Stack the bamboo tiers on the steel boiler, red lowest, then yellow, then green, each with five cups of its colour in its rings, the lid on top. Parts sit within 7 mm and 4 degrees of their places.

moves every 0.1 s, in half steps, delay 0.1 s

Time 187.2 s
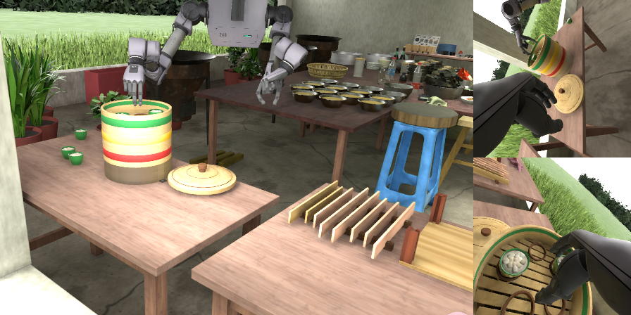C521 R402601672501600500505500400081t515499625i525594626m505594626r489540566l473537559e403589769 L539599681501594465600501505032t515477624i523430625m505430626r489460566l473463559e548595761

R385490498500526502500
R386492504500528502500
R386496510500530502500
R389506518500532500500
R392520524498532500500
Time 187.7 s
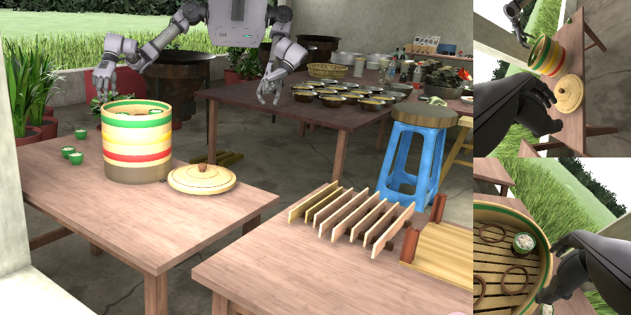C521 R372600674501600501478501402081t515499625i525595626m505594626r489540566l473537560e385577775 L539599681501594465600501504032t515477624i523430625m505430626r489460566l473463559e548595761

R398538529498530502500
R405550535500530502500
R411556542500530500500
R414556548500532500500
R419556556500532502500
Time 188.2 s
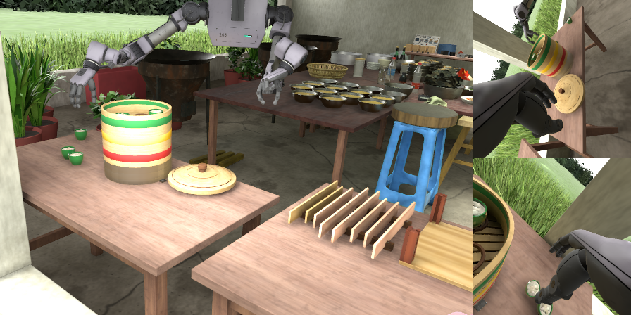C521 R347613684501600500452501412081t515499625i525595626m505595626r489540566l473537560e377571785 L539599681501594465600501504032t515477624i523430625m505430626r489460566l473463559e548595761

R425558561500530502500
R430558569500530502500
R436558574500530502500
R441558582500530500500
R446556585500530500500
